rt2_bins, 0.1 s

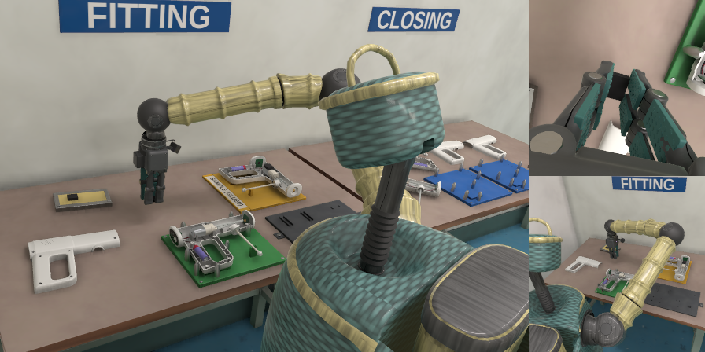R 761 -100 84, 1 0 -100, -95 30 -1, 19. Camera -249 672 791, 57 -70 -44, -73 -67 12

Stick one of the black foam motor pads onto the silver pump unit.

0 111 123 128 128 128 129 215
